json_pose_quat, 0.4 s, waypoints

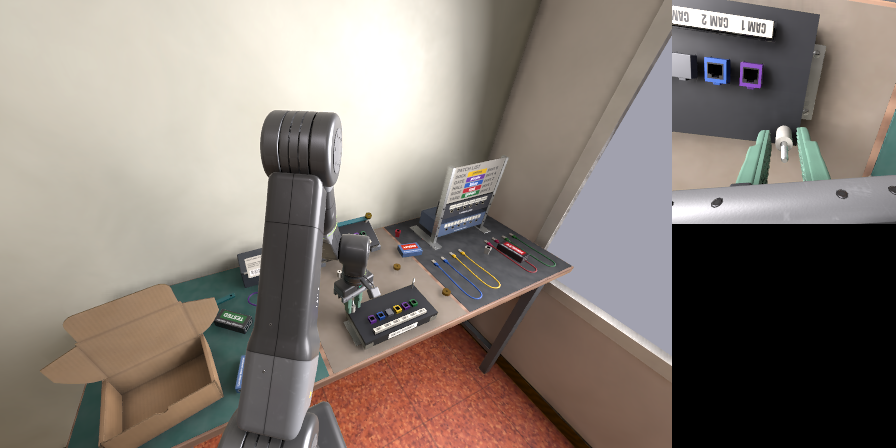R 379 -296 55, 0 0 -100, -22 97 0, 25. Base. Camera -88 -37 731, 75 -33 -57, -40 -92 0
{"arm": {"position": [0.379, -0.296, 0.055], "rotation": [0.001, 0.112, -0.994, -0.001], "gripper": 0.025}, "base": [0.000, 0.000, 0.000]}

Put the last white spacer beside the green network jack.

{"arm": {"position": [0.382, -0.297, 0.091]}}
